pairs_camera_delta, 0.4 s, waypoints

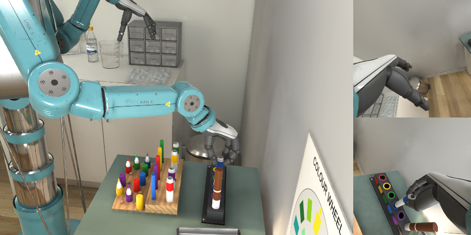R 113 112 901, -2 89 45, 96 -12 27, 9, tips 15 36 123, 24 60 125, 6 60 125. L -139 -281 1191, -2 89 45, -94 13 -30, 96, tips 15 12 123, 21 -106 124, 4 -106 125. Base. Camera 630, 2 -89 -45

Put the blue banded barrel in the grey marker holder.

R: position x=+0 y=+9 z=+5 rotation rx=+0.0 ry=+0.0 rz=-0.1 grip=-9 thumb thumb_x=+2 thumb_y=+16 thumb_z=-6 index index_x=-2 index_y=-10 index_z=-3 middle middle_x=+0 middle_y=-7 middle_z=-3 | L: position x=+0 y=+0 z=+0 | base forward=+0 left=+0 turn_left=+0.0
